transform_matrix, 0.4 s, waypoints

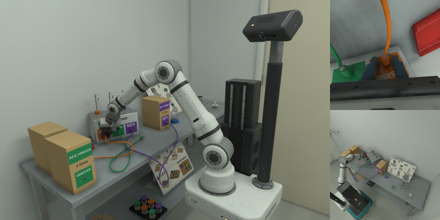R 209 -646 873, 6 -53 -84, 93 -28 24, 34. Base. Camera 823 435 1370, -69 -67 -29, -69 73 -4
matrix: 0.364 0.930 0.055 0.209 0.797 -0.280 -0.535 -0.646 -0.482 0.238 -0.843 0.873; gripper: 0.034
base: 0.000 0.000 0.000

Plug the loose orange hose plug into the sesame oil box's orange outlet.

matrix: 0.300 0.953 0.049 0.227 0.824 -0.233 -0.516 -0.614 -0.480 0.196 -0.855 0.939; gripper: 0.073
